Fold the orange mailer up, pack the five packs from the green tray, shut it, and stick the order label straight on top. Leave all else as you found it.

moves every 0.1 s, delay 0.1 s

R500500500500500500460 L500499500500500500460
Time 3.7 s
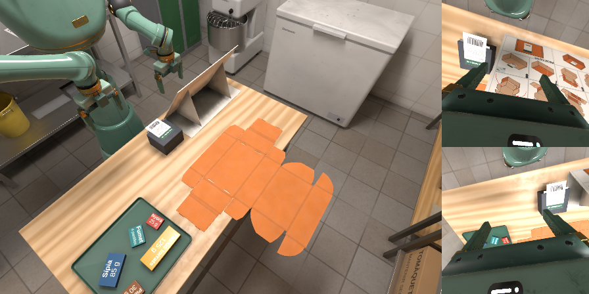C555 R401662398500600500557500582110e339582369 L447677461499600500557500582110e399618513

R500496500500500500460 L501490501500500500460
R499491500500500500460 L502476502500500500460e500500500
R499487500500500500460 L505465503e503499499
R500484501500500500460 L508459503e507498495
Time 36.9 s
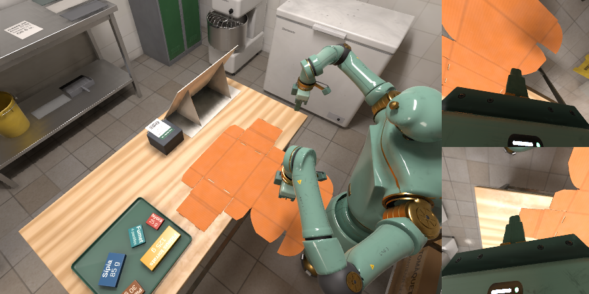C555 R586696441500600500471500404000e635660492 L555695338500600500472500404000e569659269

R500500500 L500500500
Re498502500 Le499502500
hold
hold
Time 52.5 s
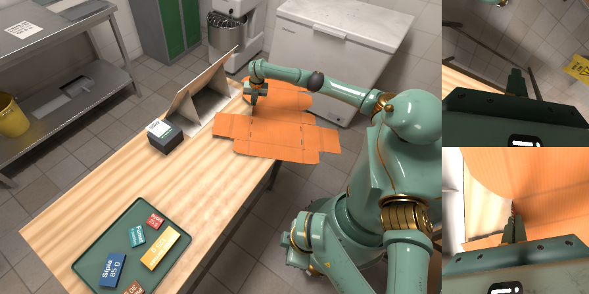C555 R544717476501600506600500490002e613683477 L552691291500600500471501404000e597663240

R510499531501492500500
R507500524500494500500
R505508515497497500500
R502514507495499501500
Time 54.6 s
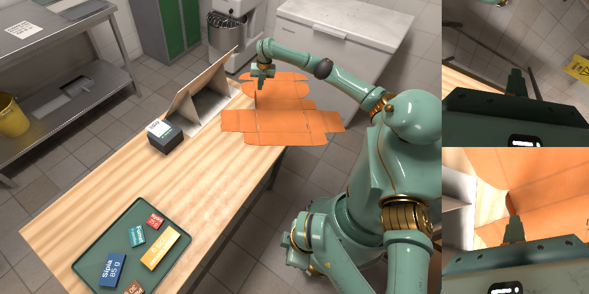C555 R551702483500600500599500483000e620671483 L552691291500600500471500404000e597663240

R512496485500519500500
R513497484499519499500
R514497484499519499500
R514497484499519500500
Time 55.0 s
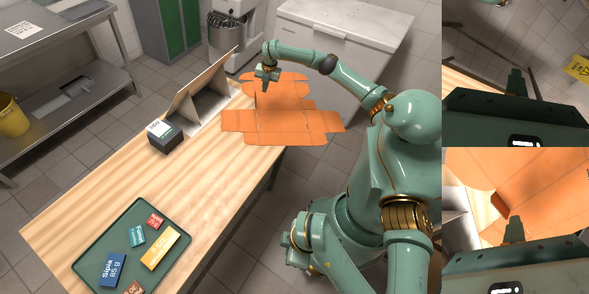C555 R556701477500600500590500456000e625668487 L552691291500600500471500404000e597663240

R513497484499518500500
R513497483500518499500
R513496483500519499500
R514497484499519500500
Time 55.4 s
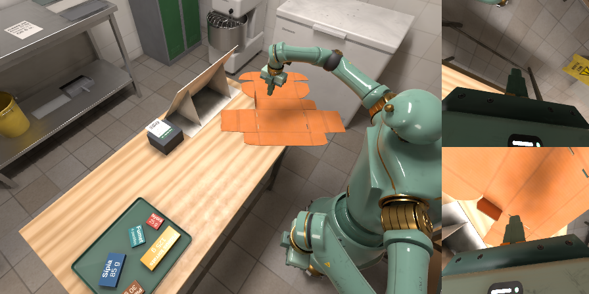C555 R562699470500600501574500433000e629664489 L552691291500600500471500404000e597663240

R514497484499519500500
R513497484500518500500
R513497484500518500500 L500500508
R513497484499518499500 L501501524
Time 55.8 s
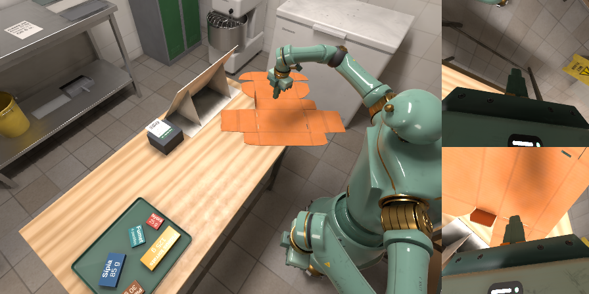C555 R567698463499600501552501415000e633661491 L552691292500600500471500404000e596662241

R513496484499519499500 L502502538
R513496484500519500500 L501503545
R513497484500518500500 L501503548
R513497484499518500500 L502503550
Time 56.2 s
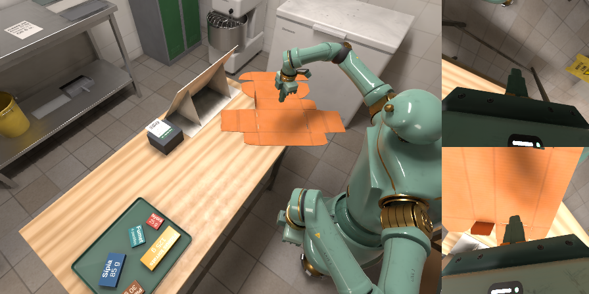C555 R573697456500600501526501404000e635656491 L552692311500600500471500404000e586656249

R513497484499519500500 L502503550
R514496484500519499500 L502503550
R514496484500518499500 L502503546
R513497484499518500500 L502503540
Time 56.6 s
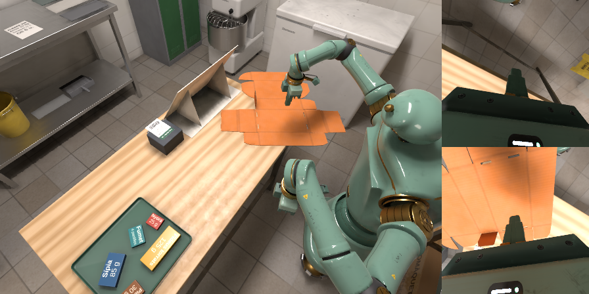C555 R578696449500600501498501400000e637652490 L553694332501600499471500404000e575650264

R513497484499518500500 L501501528
R513496483500518500500 L501500513
R510497486500514500500
R505498493500507500500
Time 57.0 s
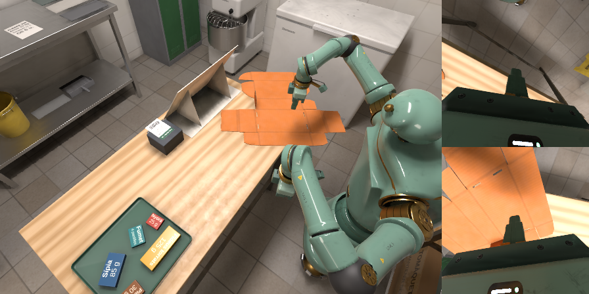C555 R583695442499600500473500404000e639647489 L553695339500600500471500404000e572649269

hold
R501500501
hold
B500501498
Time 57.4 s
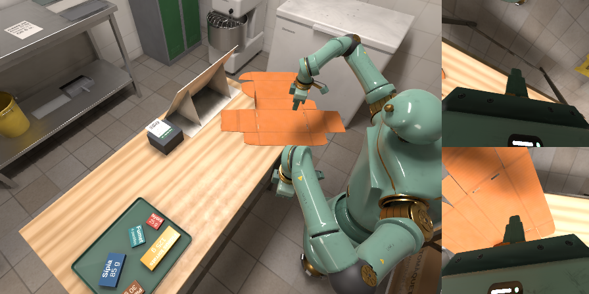C555 R584695442500600500471500404000e639647489 L553695339500600500471500404000e572649269

B501504493
B503508485
B505512477
B506517469
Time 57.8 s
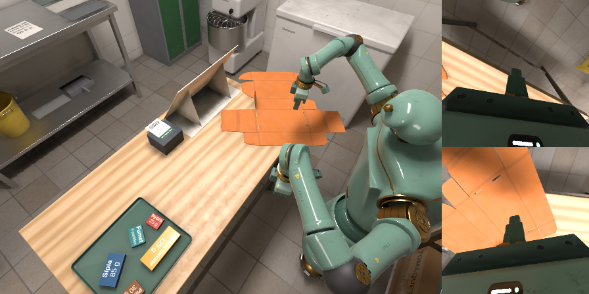C555 R585695444500600500467500405000e643647488 L550695342500600500467500406000e566649271

B508521462
B510524454
B511527448
B512531442
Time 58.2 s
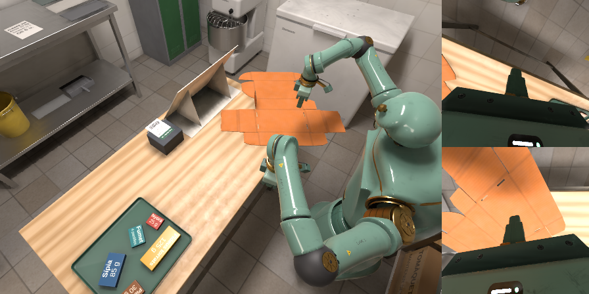C555 R591695447500600500455500411000e654647484 L542695351500600500454500411000e549649279

B514534436
B515536431
B516538427
B517540424
